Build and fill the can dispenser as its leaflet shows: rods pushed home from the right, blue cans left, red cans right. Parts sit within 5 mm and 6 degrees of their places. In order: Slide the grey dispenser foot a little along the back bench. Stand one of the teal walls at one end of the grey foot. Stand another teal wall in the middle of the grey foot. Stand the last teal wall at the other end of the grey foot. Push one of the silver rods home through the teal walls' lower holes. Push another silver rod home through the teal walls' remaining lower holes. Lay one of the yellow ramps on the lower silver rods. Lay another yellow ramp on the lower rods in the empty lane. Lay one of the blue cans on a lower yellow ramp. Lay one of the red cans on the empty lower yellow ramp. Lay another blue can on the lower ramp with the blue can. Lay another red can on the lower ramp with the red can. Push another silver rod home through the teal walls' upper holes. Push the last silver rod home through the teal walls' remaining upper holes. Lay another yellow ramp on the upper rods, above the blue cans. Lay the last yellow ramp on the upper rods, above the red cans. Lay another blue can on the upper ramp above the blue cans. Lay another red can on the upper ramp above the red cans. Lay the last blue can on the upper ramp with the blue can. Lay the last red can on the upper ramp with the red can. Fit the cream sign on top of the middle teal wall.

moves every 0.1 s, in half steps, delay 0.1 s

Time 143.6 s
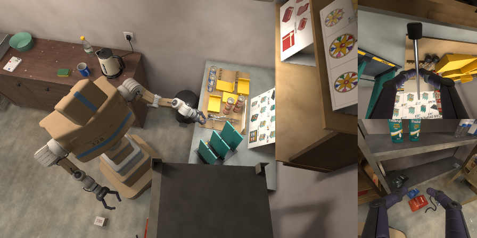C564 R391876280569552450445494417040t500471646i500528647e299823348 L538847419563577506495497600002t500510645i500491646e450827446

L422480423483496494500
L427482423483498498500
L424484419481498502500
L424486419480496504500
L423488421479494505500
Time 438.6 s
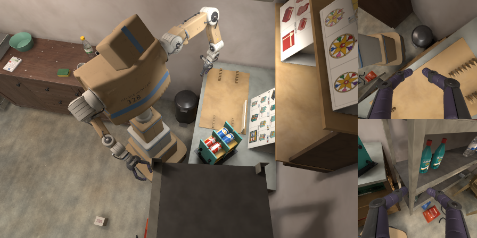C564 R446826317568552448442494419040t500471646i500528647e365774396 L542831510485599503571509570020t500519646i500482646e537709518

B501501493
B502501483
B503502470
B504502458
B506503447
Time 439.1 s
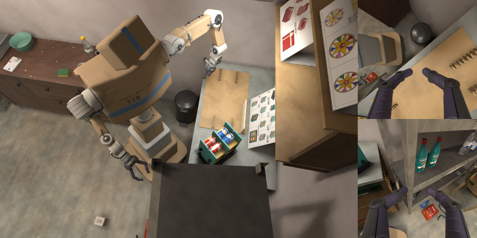C564 R441826316565552444437494422040t500471646i500528647e365774399 L548831503485599504576509565020t500519646i500482646e542709513

B507503437
B508504429
B508504425
B508504423
B508504420
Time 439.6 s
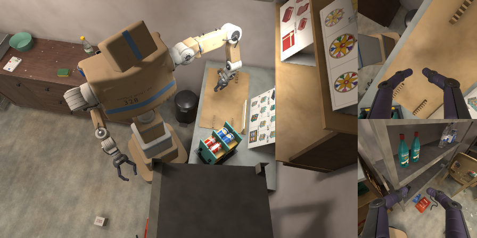C564 R419826316549552430420494440040t500471646i500528647e365774413 L569831470486599508589509544020t500519646i500482646e564709483

B508504423
B509503425
B508503433
B506503441
B505503451
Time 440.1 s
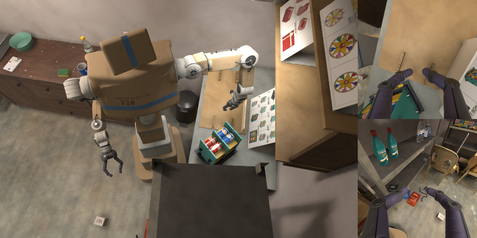C564 R396826321529552420407494463040t500471646i500528647e370774430 L581831430489599511598509519020t500519646i500482646e580709443

B504502462
B503501474
B501501486
hold
hold
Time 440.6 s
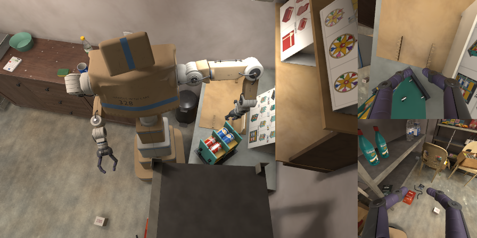C564 R387826324520552417404494473040t500471646i500528647e373774437 L583831413490599512599509509020t500519646i500482646e584709423

hold
hold
hold
L513498518504508497500
L530500538507516495500
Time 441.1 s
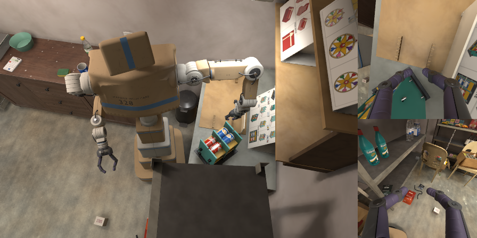C564 R388826325520552417404494473040t500471646i500528647e374774437 L583831414490599512599509509020t500519646i500482646e584709424

L550504556511522492500
L564508568514524489500
L574512571514522489500
L581516570516520490500
L579516562516516490500
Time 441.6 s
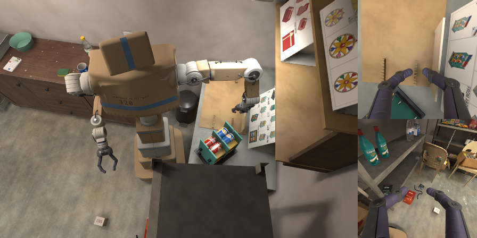C564 R388826325520552417404494473040t500471646i500528647e374774437 L600834430501597524599502490020t500519646i500482646e584712423

L570514553513512491500
L552510539510508494500
L536506527506506496500
L518502513504502497500
hold
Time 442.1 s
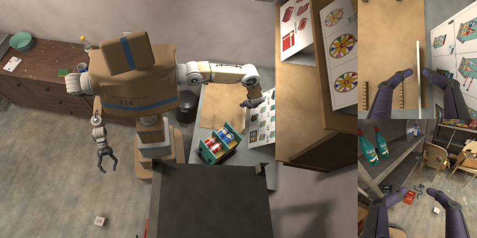C564 R388826325520552417404494473040t500471646i500528647e374774437 L615838442507594533598499481020t500519646i500482646e583721422

L498496499501500498500
hold
hold
L497520501
L497544501
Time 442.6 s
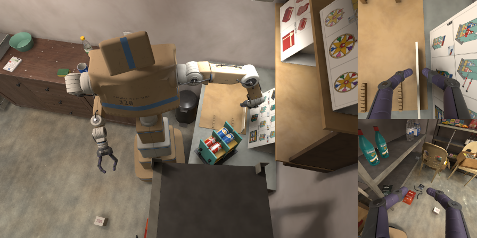C564 R388826325520552417404494473040t500471646i500528647e374774437 L616838442508594533598498481020t500519646i500482646e583722422

L499558502
L500558500500500500500
L498550499
L497542501500502500500
L499534502
